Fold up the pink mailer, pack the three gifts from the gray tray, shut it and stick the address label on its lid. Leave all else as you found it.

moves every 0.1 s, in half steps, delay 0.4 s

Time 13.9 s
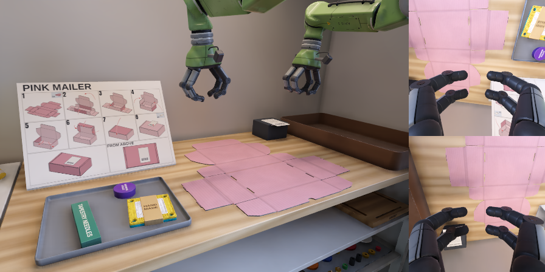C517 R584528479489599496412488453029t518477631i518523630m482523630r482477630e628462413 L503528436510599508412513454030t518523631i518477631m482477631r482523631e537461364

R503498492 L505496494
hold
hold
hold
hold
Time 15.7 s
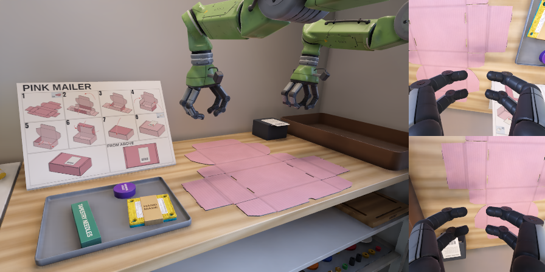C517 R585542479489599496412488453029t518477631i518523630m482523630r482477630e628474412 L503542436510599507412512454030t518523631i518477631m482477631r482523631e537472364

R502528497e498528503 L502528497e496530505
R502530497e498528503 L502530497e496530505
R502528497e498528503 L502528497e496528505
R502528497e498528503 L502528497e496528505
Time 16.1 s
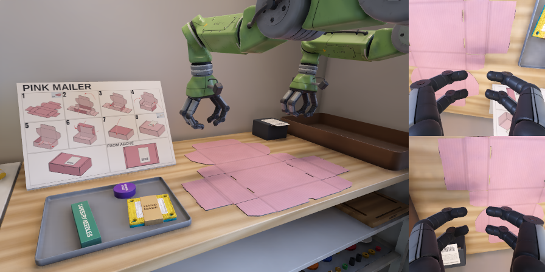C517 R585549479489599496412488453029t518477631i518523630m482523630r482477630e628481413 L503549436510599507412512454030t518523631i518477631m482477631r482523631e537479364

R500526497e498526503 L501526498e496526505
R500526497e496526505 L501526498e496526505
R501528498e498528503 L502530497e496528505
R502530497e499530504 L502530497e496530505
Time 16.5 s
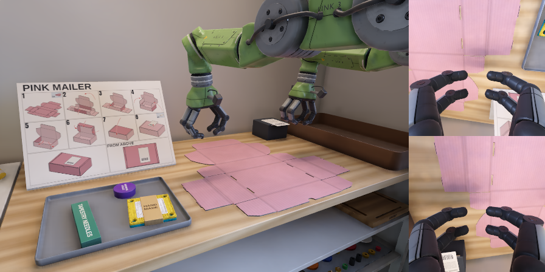C517 R585555479489599496412488453029t518477631i518523630m482523630r482477630e628488413 L504555436510599507412512454030t518523631i518477631m482477631r482523631e537486364

R502528497e499528504 L502528497e498530506
R502528497e498528503 L501528498e496528505
R502528497e498528503 L502528497e496528505
R501522498e498526506 L501522496e498526506
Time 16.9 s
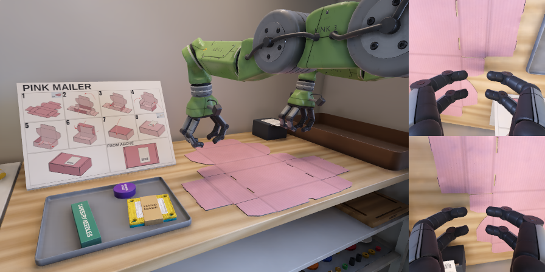C517 R585563479489599496412488453029t518477631i518523630m482523630r482477630e628497413 L504563436510599507412512454030t518523631i518477631m482477631r482523631e537494364

R501510498e498518506 Le498518506
Re498504503 L501500498
Re499498504 Le498498506
hold
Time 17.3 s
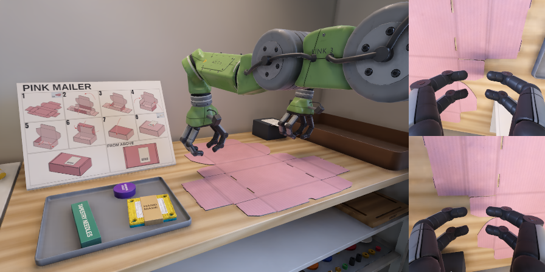C517 R585569479489599496412488453029t518477631i518523630m482523630r482477630e628503413 L504569436510599507412512454030t518523631i518477631m482477631r482523631e537501364

hold
R500518497 L501518498
R500540500 L500538500500498500500
R499546502 L499546502
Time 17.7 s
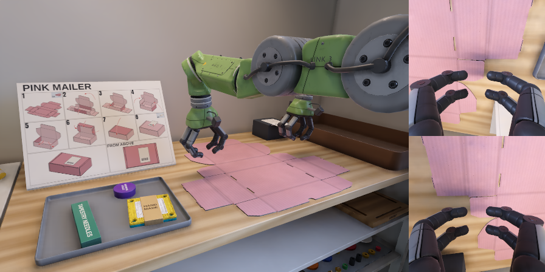C517 R585569479489599496412488453029t518477631i518523630m482523630r482477630e628504413 L504569436510599507412512454030t518523631i518477631m482477631r482523631e537502364

R499544502 L499544502
R500544500502500501500 L501544498
R501540498 L502540497
R502524497 L502524497
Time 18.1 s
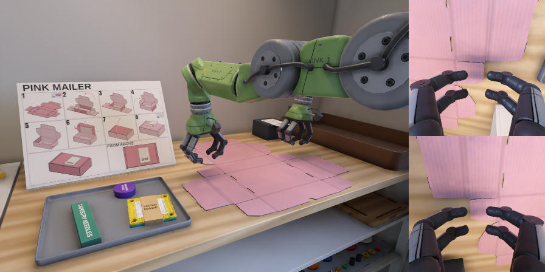C517 R584576479489599495412488453029t518477631i518523630m482523630r482477630e627506414 L503576436510599507413512453030t518523631i518477631m482477631r482523631e536503366

hold
hold
hold
hold
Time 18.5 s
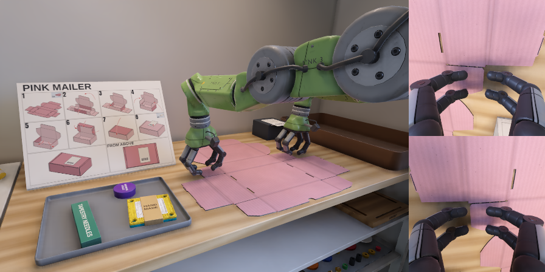C517 R584584480489599495413488453029t518477631i518523630m482523630r482477630e627507415 L503584436510599507413513453030t518523631i518477631m482477631r482523631e536505367

R502502497 L502502497
R502508497 L502508497
R502510497 L502510497
R502508497 L502508497
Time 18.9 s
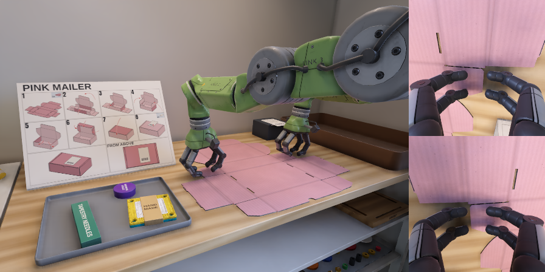C517 R584585480489599496413488453029t518477631i518523630m482523630r482477630e627507415 L503585436510599507413512453030t518523631i518477631m482477631r482523631e536505366

R501508498 L502508497
R501510496 L502510497
R502498497t500499501 L502498497
hold
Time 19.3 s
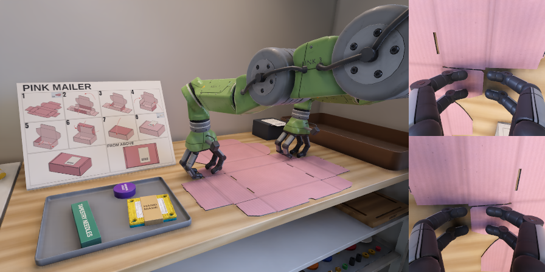C517 R584587480489599496413488453029t518478630i518523630m482523630r482477630e627508415 L503587436510599507413512453030t518523631i518477631m482477631r482523631e536506367

Rt500498501
hold
R501498496
Rt500498501
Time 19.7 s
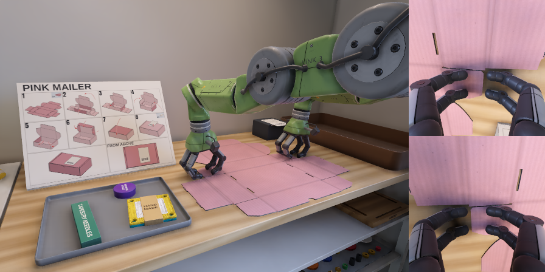C517 R584587480489599496413488453029t518478630i518523630m482523630r482477630e626507415 L503587436510599507412512453030t518523631i518477631m482477631r482523630e536506367

Rt500499501
R501500496t500499501
R501502496499498502500t500499501 L504500498
R496502492t500499501 L509502501
R490502490t500499502 L514502505
R487502488 L516500505
R488502489 L516500505
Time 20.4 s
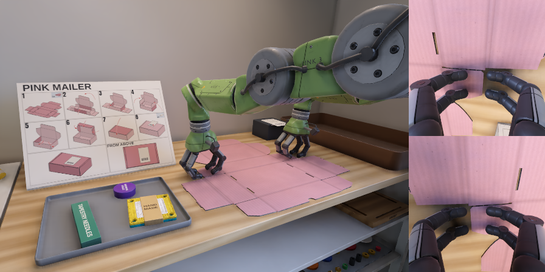C517 R584587480489599496413488453030t518477630i518523630m482523630r482477630e626507415 L503587436510599507413512453030t518523630i518477631m482477631r482523631e536506367

R496504492 L520502507
R504504498t500502500 L524504508t500497500
R506506499t500503500r500504499 L521504505r500496499
R502504497r500502499 L515504503t500493499r500494498
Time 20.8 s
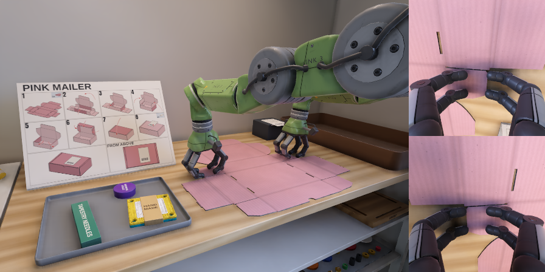C517 R582586479489599496413488452032t518475631i518523630m482523630r482475631e625507415 L505587437510599507413512453032t518525631i518477631m482477631r482524631e537506368

R498490493t500505498i500496499m500496499r500505498 L515490503t500494498i500502499m500502499r500495498
R493472492498500506500t500506497i500494498m500494498r500507497 L515472503502500494500t500493497i500506498m500506498r500493497
R488460493496500512500t500507497i500495498m500495498 L515460506505500489500
R485458489493500517500i500497499m500497499 L518458506509500484500t500492496i500505498m500505498r500492496
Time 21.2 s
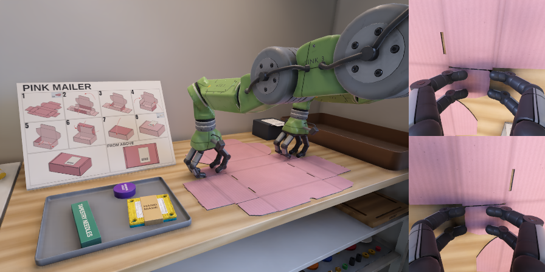C517 R583586479489599496413488452033t518474631i518523630m482523630r482474631e626507415 L507586438509599507412512453035t518528632i518477631m482477631r482527632e538506368

R481460486490500520500t500508497i500498499m500498499r500509497 L522462507511500481500t500491497r500491497
R477466483489500519500t500506498i500500501m500500501r500507498 L526468509510500480500t500493498i500499500m500499500r500494498
R476472482489500519500i500501500m500501500r500504499 L529474511510500480500t500495500i500499501m500499501r500496500
R473478483489500519500t500502501i500502501m500502501r500501501 L532478511510500480500
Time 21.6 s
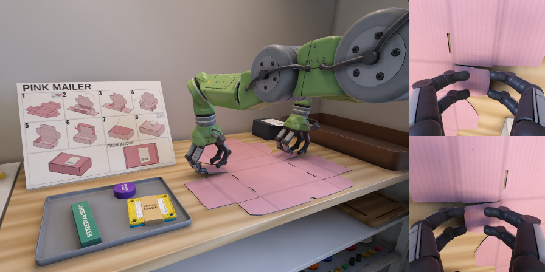C517 R583580479484599494414483453029t518473631i518518629m482518629r482474631e628506415 L508580439514599509413517453030t518528631i518482629m482482629r482527631e537504367

R471482482489500519500i500503501m500503501r500501502 L533480512510500480500i500498501m500498501e494500501
R470484480489500519500i500503501m500503501r500500502 L535486513510502480500e496508502
R467490478491500516500 L537490514507502483500t500501502i500497501m500497501e500508503
R465494477493500512500t500499502i500502501m500502501 L538494516504500488500r500502502e505504506
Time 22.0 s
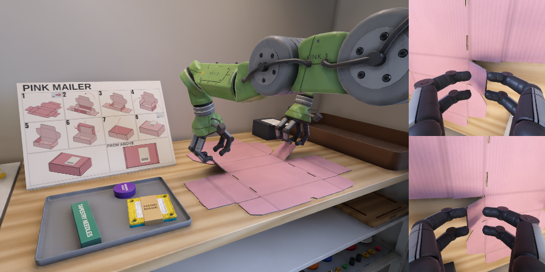C517 R579573477473595488416470454024t518478628i518517629m482517629r482479628e629504415 L512573441525596516416529455024t518523628i518483628m482483628r482521628e536502366

R462506474r500498502 L541506518i500498501m500498501
R460518473t500498502r500497502 L546518519
R460530473i500501500m500501500 L546530519501500498500t500503503i500499500m500499500
R459528478t500498501i500502500m500502500r500497501 L542526521t500500501i500502500m500502500
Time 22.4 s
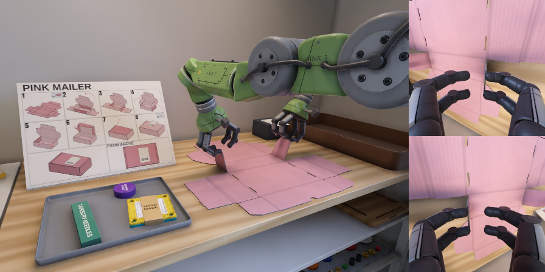C517 R573568474462590481421457456024t518480628i518520630m482520630r482481628e630503416 L518568445537590522420543458023t518520628i518481629m482481629r482519628e536502365

R465530480 L535530516r500501500
R470534480r500498501 L533534512t500501500i500499500m500499500
R476538482r500499500 L530538510i500497501m500497501r500502501
R479540485 L524540508t500502501
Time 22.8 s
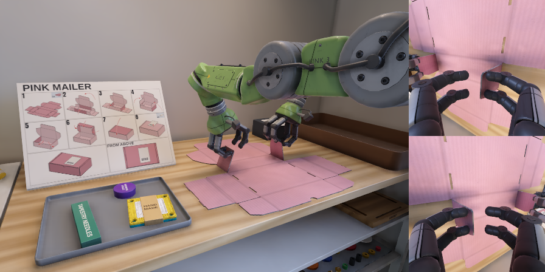C517 R564571468459589480422455457027t518478630i518521630m482521630r482479630e626505414 L527571449539589522421545458027t518522630i518479630m482479630r482521630e539504368

R488526489 L514526505i500498500m500498500
R498504496 L506504499t500501501
R510468500 L496468492
R521428505r500501500 L482428487
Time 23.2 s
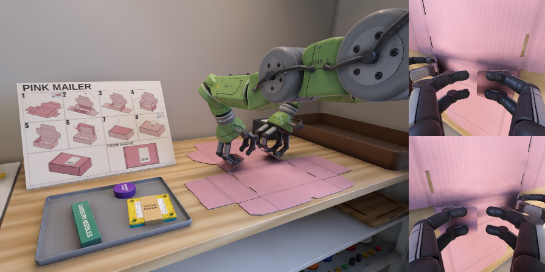C517 R557579465459589479422454457030t518477630i518523630m482523630r482477631e622506413 L534579453539589522421545458027t518522630i518479630m482479630r482522630e542506370

R534408508501500498500 L473406476499500502500
R548412503501500496500 L471410462498500503500
R569440494504500491500 L466440441494500508500
R591472487506498485500 L460474419491500513500t500499499
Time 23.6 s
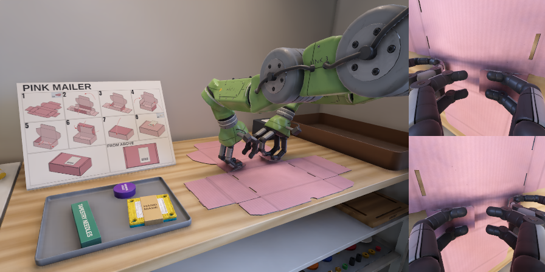C517 R556579464459589480422455457030t518477630i518523630m482523630r482476630e622506413 L535580454539589522421545458030t518523631i518477630m482477630r482523631e542506371

R602492483506498482500 L456492408488500516500
R601498480507500480500 L457496407487502518500
R596506471507500480500 L468506405488502516500
R590516459506500482500 L485516402489500515500
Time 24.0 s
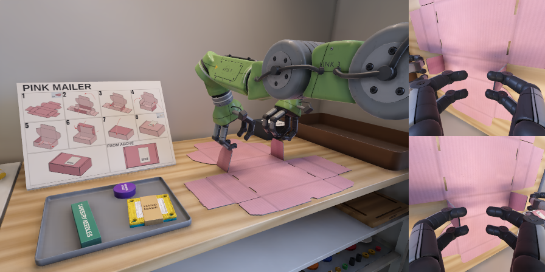C517 R568563465464592483420460456030t518477631i518523630m482523630r482477630e630505407 L528562444534592520419540457031t518524631i518477630m482477630r482523631e543504360

R575528441503500485500 L504528404491500513500
R562538429504500488500 L523538408492500511500
R555544424504500488500e531546424 L532544412493500510500e524518463
R552546422503500490500e517526460 L535546414494500508500e545534429
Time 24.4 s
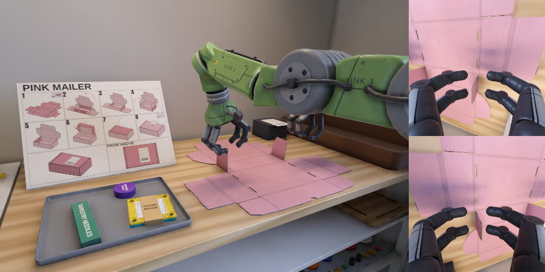C517 R590563461476596488415473454030t518477631i518523630m482523630r482477630e639511396 L520563423523596513415527454030t518523630i518477630m482477630r482523631e547509347

R551548421501500491500e533536420 L537546413496500509500e526526457
R548544424506500492500 L534544416495500506500
R532528449 L523526445498500506500
R511508481 L509510477
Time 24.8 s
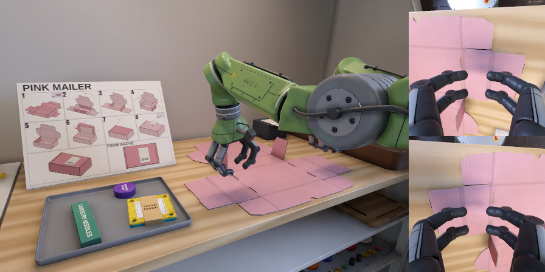C517 R603572446484598492413482453030t518477631i518523630m482523630r482477630e647519380 L525572404516598508413517453030t518523630i518477630m482477630r482523631e557516331

hold
hold
hold
hold
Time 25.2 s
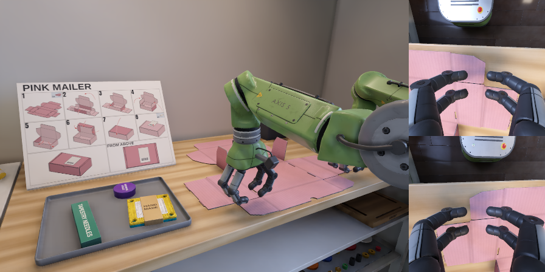C517 R611579434488599495413487453030t518477631i518523630m482523630r482477630e652524368 L530579390511599506413512453030t518523630i518477630m482477630r482523631e563519321

hold
R501498498
hold
hold
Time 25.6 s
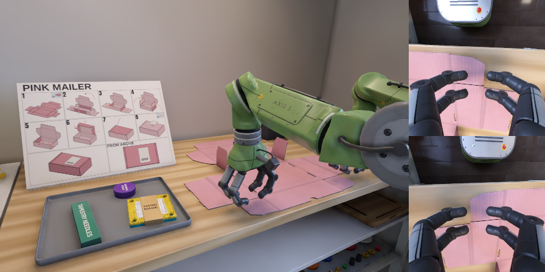C517 R611580434489599494413487453030t518477631i518523630m482523630r482477630e652524368 L530580390511599506413512453030t518523630i518477630m482477630r482523631e564519320

hold
hold
R501520498 L500520500
R498538499 L500538500
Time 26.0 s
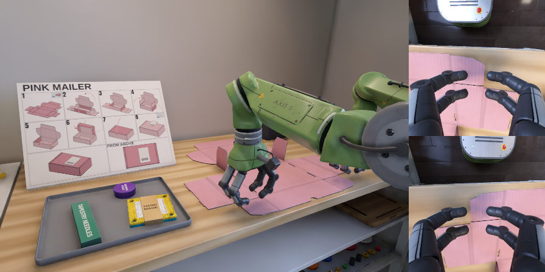C517 R611579434489599494413487453030t518477631i518523630m482523630r482477630e652524368 L530579390511599506413512453030t518523630i518477630m482477630r482523631e564519321

R498536499 L500536500
R500522500 L501524498
R501510498 L501510498
R501502496 L501502498
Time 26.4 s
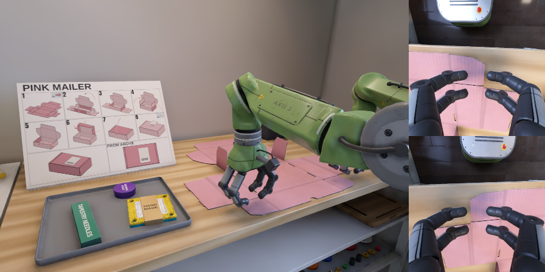C517 R611583434489599494413487453030t518477631i518523630m482523630r482477630e652526368 L530583390511599506413512453030t518523630i518477630m482477630r482523631e563521321

R495500494 L506500502
R489500492r500499500 L512500504500502500500
R486500492r500499501 L515500506
R487500491 L515500506
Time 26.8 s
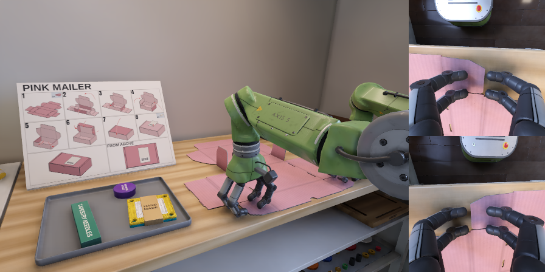C517 R611587434489599494413487453030t518477630i518523630m482523630r482478630e652527368 L530587391511599506413512453030t518523630i518477630m482477630r482523631e563522321

R490502493 L514502505r500499500
R494500495 L509500504r500497499
R494488495t500505499r500504499 L509486504501500496500t500495499r500495499
R492472494496500505500t500506499r500505499 L509470504502500494500t500493499r500494498
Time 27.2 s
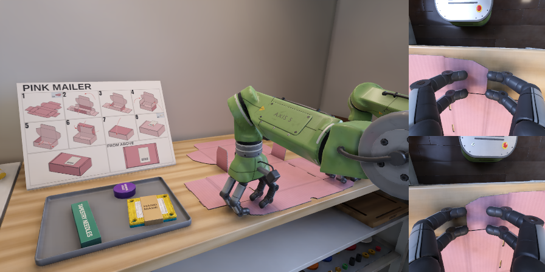C517 R609587433489599494413488453031t518476630i518523630m482523630r482476631e651527368 L532587391510599505412512453031t518524631i518477630m482477630r482524631e564522321

R488460493495500511500t500507498r500507498 L512460504507500490500t500492498r500493498
R484458491493500517500t500509497r500508497 L515460506509500484500t500491497r500492497
R481462489490500520500t500510497r500509497 L521464508510500480500t500490496r500491497
R478468486489500519500t500511496r500510496 L525468511510498480500t500489496r500491497
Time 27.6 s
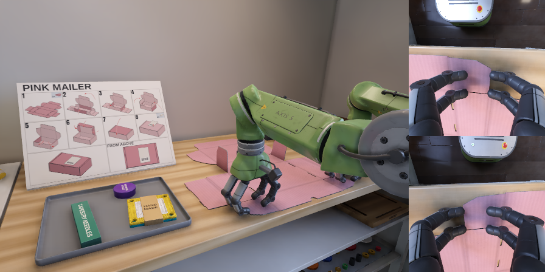C517 R609586432489599494413488453035t518472632i518523630m482523630r482473632e651526368 L533586392511599505412512453035t518528632i518477630m482477630r482528632e564522321

R475472484487500521500t500510497 L528472513510498480500t500490497r500491498
R472478484487500521500t500508498r500507499 L529478514511500478500t500492499
R470482483489500519500 L529482514511500478500
R469484482490500520500t500501501r500499502 L532484514510500480500t500499502r500501503
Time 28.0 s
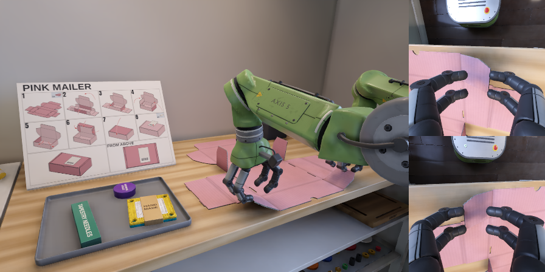C517 R607576431480597490414478454034t518473631i518523630m482523630r482474631e652523368 L535576393519598510414522454034t518527631i518477630m482477630r482526631e563518321

R469488482491500516500t500498502r500497503 L534488515506500485500t500502503r500504504
R467492481495500511500t500496503r500495504 L537492517504500491500t500504503r500505504
R462504477t500495503r500494504 L541504518502500494500t500505503r500507504
R459516475t500495503r500493504 L545518520t500506503r500507503
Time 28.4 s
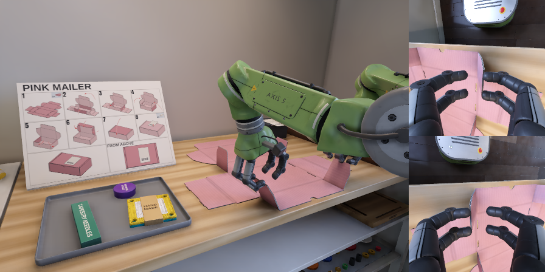C517 R600569428466592482419461456023t518484627i518523630m482523630r482484627e652520369 L541569397534592519419539457023t518516627i518477630m482477630r482516627e562515321

R458528477t500495503r500493504 L543530519t500506503r500508504
R460526480 L539526521t500504501r500503500
R465532480t500499500r500498501 L535532516r500500499
R470536480r500499499 L532536514t500501500
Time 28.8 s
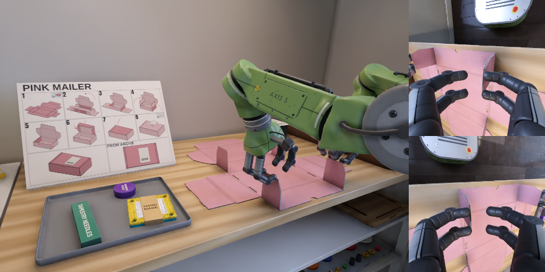C517 R593568424460589479422455457025t518482629i518523630m482523630r482482629e652520368 L548568400539589521421545458024t518517629i518477630m482477630r482517629e563515321

R475540484 L529540511t500499499
R479538487r500500499 L523540509
R489524492 L512526504
R500500497t500497500i500503500m500503500r500498500 L503500500t500503500i500497500m500497500r500503500
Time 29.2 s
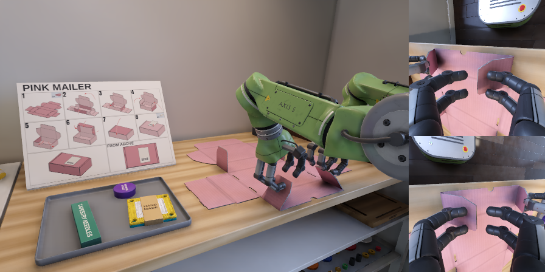C517 R584576419460589478422455458030t518477631i518523630m482523630r482476632e650523367 L557576405540589521422545457031t518524631i518477630m482477630r482523631e565519322

R510462503t500490501i500508500m500508500r500493500 L492462494t500509500i500492500m500492500r500508500
R522420511t500489501 L478420489t500510500
R533406522501500498500t500494500 L463406486502500501500t500506500r500506500
R544416535501500496500t500500499 L447416484499500504500t500501500r500502500
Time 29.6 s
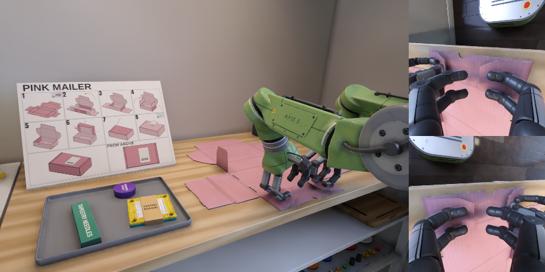C517 R580581417460589479422455457030t518477631i518523630m482523630r482475631e649525367 L561582407540589521421545457030t518523630i518477630m482477630r482523631e565521323

R553450556504500491500 L425448487494502508500t500499500
R562480575505500486500 L404480492491502513500
R566494583506500485500 L395494495491500516500t500499500
R567498584509500484500 L393498494491500516500
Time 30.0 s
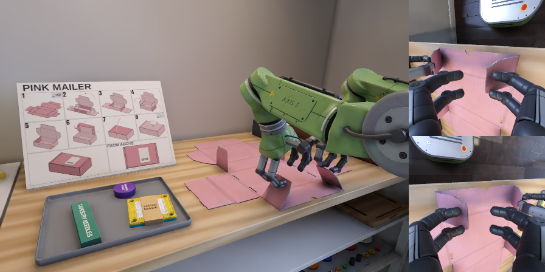C517 R584568420460589479421455457047t518467631i518530631m482530631r482469631e650520368 L556569405539589522421545458047t518533630i518470631m482470631r482530631e565516322

R569500582509500484500 L393498491493500517500
R565504580509500484500 L397504492493500517500
R555528577509500484500 L406528500494500515500
R540554574508500486500 L416552510495500514500
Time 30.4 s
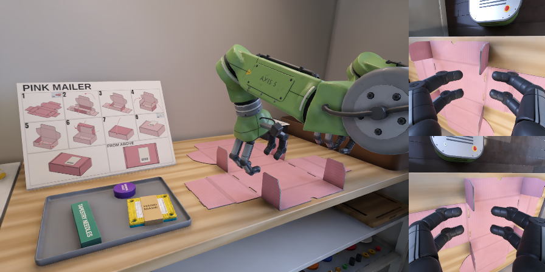C517 R599562437469593483418464456046t518469630i518531631m482531631r482469631e648515379 L534562403531594516418535456046t518531630i518469631m482469631r482531631e556511330

R526570569508500489500 L427570518495500514500
R520572561507500490500 L437574518496498512500
R511546535 L463546510499498509500
R506514509
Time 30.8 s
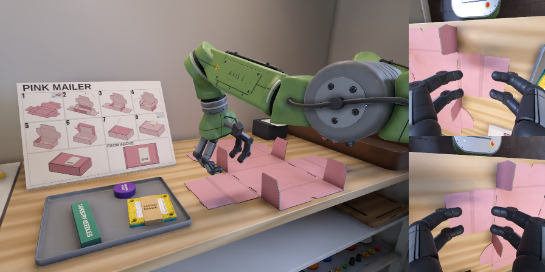C517 R610565453478597487415474454046t518469631i518531631m482531631r482469631e648514388 L515565402523597511415525455046t518531630i518469631m482469631r482531631e549511335

hold
hold
R501520498503500500500 L501522498
R500542500 L500542500
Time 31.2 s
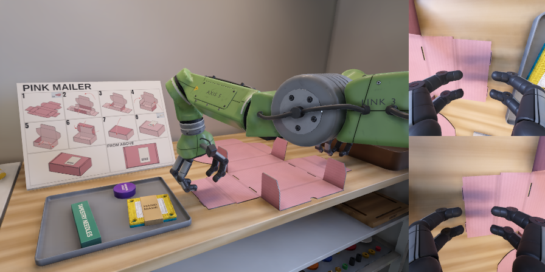C517 R614579466484598489414481453046t518469631i518531631m482531631r482469631e646518398 L502579406517598507413518453046t518531630i518469631m482469631r482531631e542515342

R500538500 L500538500
R500520500 L500520500
R502508497 L502508497
L504502498
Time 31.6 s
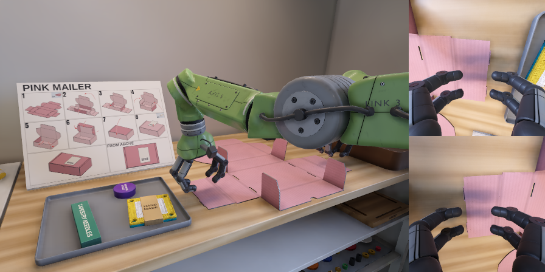C517 R615582465484598491414482453046t518469631i518531631m482531631r482469631e646520397 L502582405516598508413518453046t518531630i518469631m482469631r482531631e542517342

R495502494 L509502501
R487502491 L515502506
R483502490 L519502509
R483502490 L517500507t500500501
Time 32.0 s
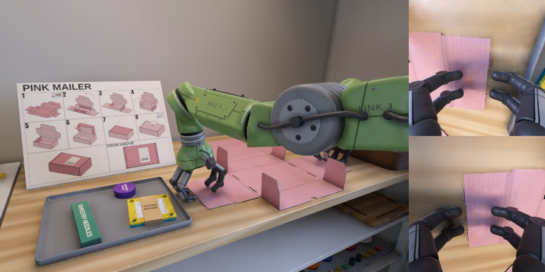C517 R615586466484598492413482453046t518469630i518531631m482531631r482469630e646521397 L502586405515598508413517453046t518531630i518469631m482469631r482531630e542518342

R489502492r500501500 L512502504
R493500492t500504500i500497499m500497499r500505499 L510500503t500497500
R493488492498500503500t500507499i500494498m500494498r500509498 L510488503t500495500
R490474493496500505500 L510474503502500494500t500494499r500496499
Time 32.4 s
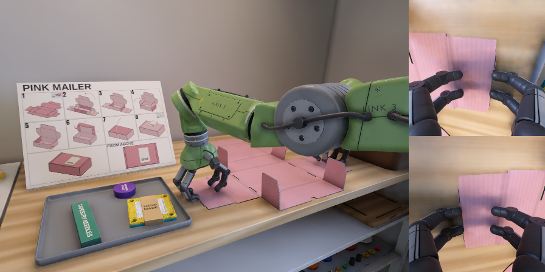C517 R612586465485599492413483453048t518467630i518531631m482531631r482467631e645521396 L504586407515599508413517453048t518533630i518469631m482469631r482532631e543518342

R489462492496500509500 L514462505504500491500t500494499i500503500m500503500r500494499
R485462489493500512500i500499500m500499500 L517462507507500488500t500491497i500506498m500506498r500490497
R482464487492500514500t500506499i500501501m500501501r500507499 L521464508509500484500
R478468486491500516500t500505499i500502501m500502501r500505499 L523468509509500484500
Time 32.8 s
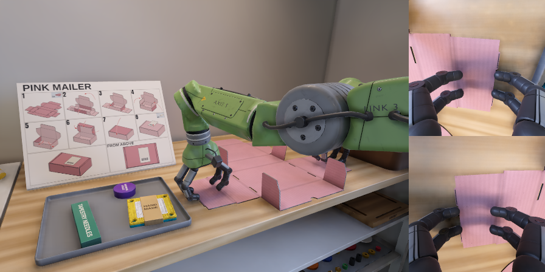C517 R612584464484598491413482453046t518465632i518527629m482527629r482466631e645520396 L505584407515599508413517453051t518536633i518469631m482469631r482536632e544517342

R473474486491500516500t500504499i500503501m500503501 L528474513507500483500t500493499m500501500r500491499
R472478484491500516500t500504500r500504500 L532478514507500483500t500495500i500499501m500499501r500495500
R469482482491500516500t500503500r500503500 L534484515507500483500t500496500i500498501m500498501r500496500
R467486481491500516500t500503500i500502500m500502500r500503500 L535490516507500483500i500497501m500497501
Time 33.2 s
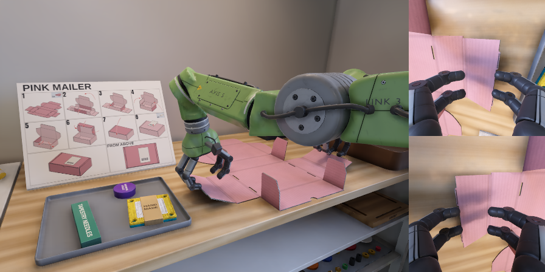C517 R610576463478597489415475454044t518465631i518526629m482526629r482466631e646517396 L506576408522597512415525454046t518536631i518474629m482474629r482535631e543514342

R464492478492498514500i500501500m500501500 L537494517506500485500t500499501r500500501
R462498477493498510500t500502501r500502501 L537498517t500501502i500498501m500498501
R458508477 L543508519502500494500m500498500r500503502
R454518474r500499502 L548518523i500498500
